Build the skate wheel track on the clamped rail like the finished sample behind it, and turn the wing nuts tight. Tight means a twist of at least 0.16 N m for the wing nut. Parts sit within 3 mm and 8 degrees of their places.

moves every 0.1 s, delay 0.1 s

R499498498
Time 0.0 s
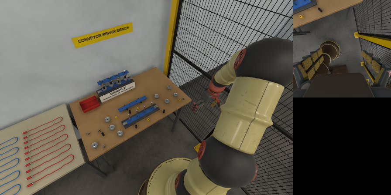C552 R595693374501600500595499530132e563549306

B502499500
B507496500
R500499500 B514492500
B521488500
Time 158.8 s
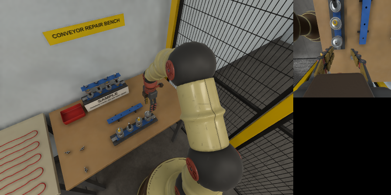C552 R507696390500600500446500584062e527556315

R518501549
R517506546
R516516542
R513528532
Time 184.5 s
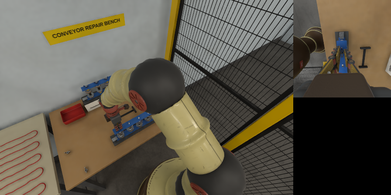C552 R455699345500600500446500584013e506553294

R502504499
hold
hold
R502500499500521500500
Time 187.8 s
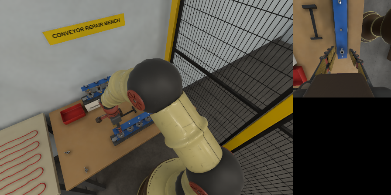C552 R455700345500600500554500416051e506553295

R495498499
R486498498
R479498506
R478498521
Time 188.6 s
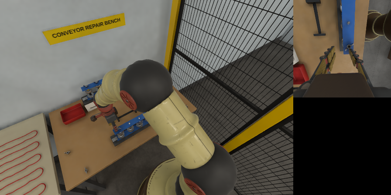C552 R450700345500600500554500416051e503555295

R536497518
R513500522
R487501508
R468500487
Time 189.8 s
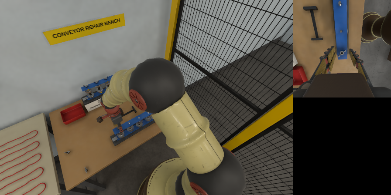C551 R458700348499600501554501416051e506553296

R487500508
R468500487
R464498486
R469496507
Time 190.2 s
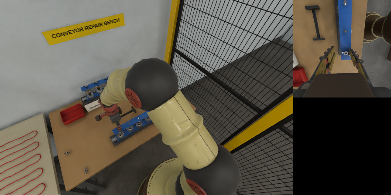C552 R450700347501600500554500416051e502555296

R488497508
R509498486
R529498478
R542497498
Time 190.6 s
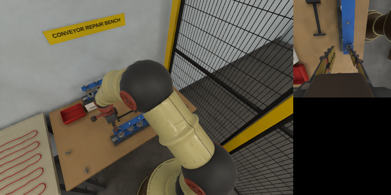C552 R452700344500600500554500416051e505554294

R535498518
R513500522
R487500508
R469499487
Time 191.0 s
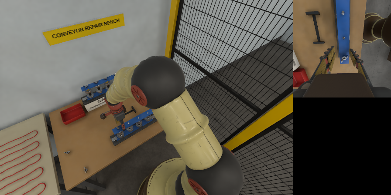C552 R457700351500600500554500416051e505554297

R464498486
R470497506
R487498508
R508498486
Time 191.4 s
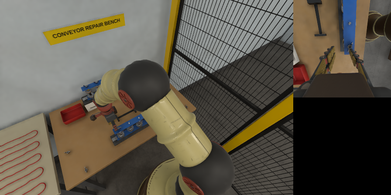C552 R447700350501600500554500416051e501557299

R529498478
R543496498
R536498518
R513500521
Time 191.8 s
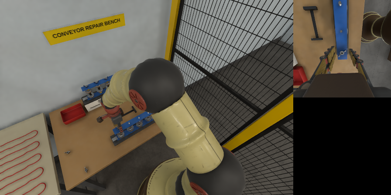C551 R459700349499600501554501416051e507553297

R487500508
R468499488
R464498486
R469496507
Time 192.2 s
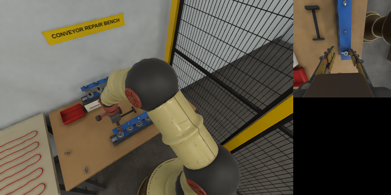C552 R450701347500600500554500416051e502555297

R487498508
R508498486
R529498478
R543496498
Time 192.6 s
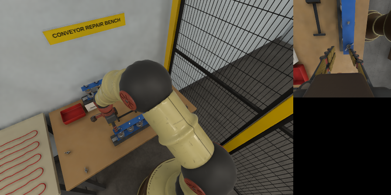C552 R452701344500600500554500416051e505554294

R536497518
R513500521
R486501508
R468500488
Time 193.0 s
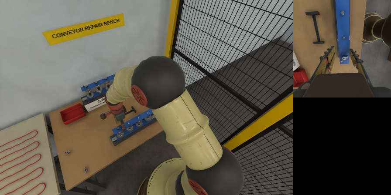C552 R457701351500600500554500416051e505555297

R464498486
R470497506
R488497508
R508498486
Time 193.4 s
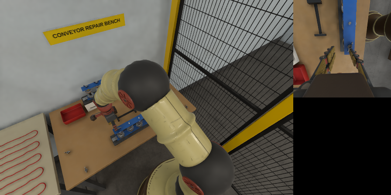C551 R447700351501600500554500416051e501556299

R528498478
R543497498
R536498518
R513500521
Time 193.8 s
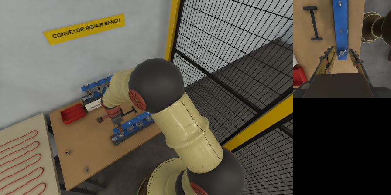C551 R459700349499600501554501416051e507553297

R486500508
R468499488
R464498486
R470497506
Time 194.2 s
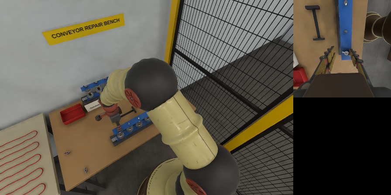C552 R451701347500600500554500416051e504555296

R488497508
R508498486
R529498478
R543497498
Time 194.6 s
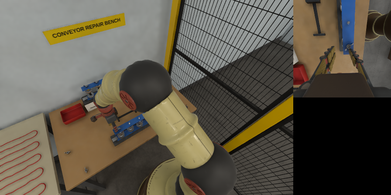C552 R452701344500600500554500416051e505554294

R536498518
R513500521
R486500508
R468499488
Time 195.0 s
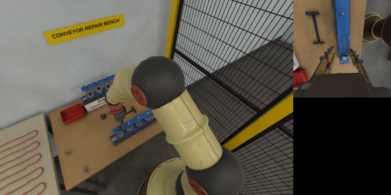C552 R457701351500600500554500416051e505555298

R475498479
R500497484
R517498493
R515498499
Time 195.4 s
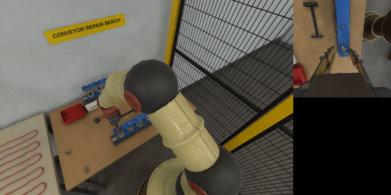C552 R454701345501600501554500416051e505554296

hold
hold
hold
hold
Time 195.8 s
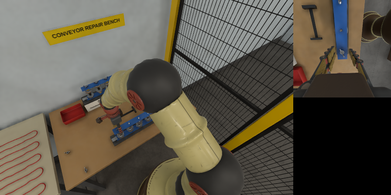C552 R455701345500600500554500416051e506554295

hold
R503497499
hold
hold
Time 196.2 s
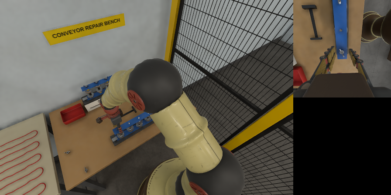C552 R456701345500600500554500416051e506553295

hold
R500499499500500500460
R500500499500500500460
R501500499500500500460
hold
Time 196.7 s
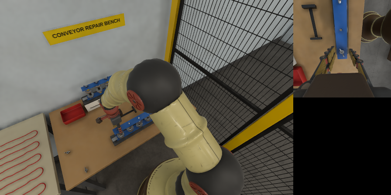C552 R455701345500600500554500416050e505554295

R501498499500500500460
R501498499500500500464
hold
R502498499500502501500
